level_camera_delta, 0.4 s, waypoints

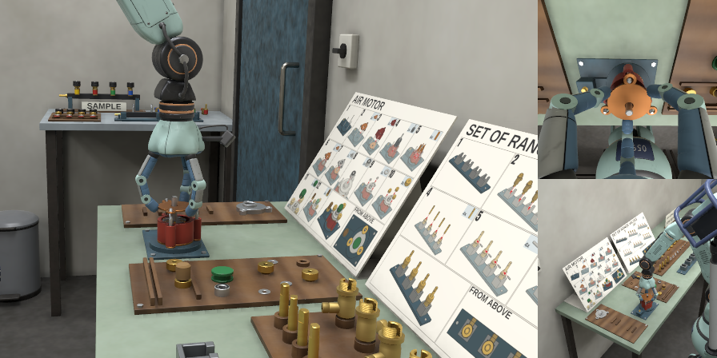R -150 290 1081, 1 100 -1, -25 0 -97, 58, tips 0 -35 146, 33 19 146, -33 19 145. Base. Camera 364, 1 22 98, 100 -4 0

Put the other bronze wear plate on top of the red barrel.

R500518500500500500485t500511497i483492495m515494496 B500500500
